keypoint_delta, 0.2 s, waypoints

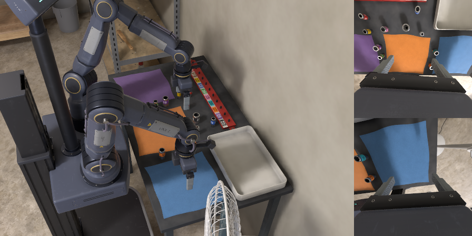R 26 1087 813, 0 100 0, 26 0 -97, 103. L 20 1025 1151, -1 100 0, 26 0 -97, 103. Base. Camera 1225, 0 70 71, 100 0 0

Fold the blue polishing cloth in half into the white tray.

R504503497513499495487500504 L498506486488499504513499495 B500500500
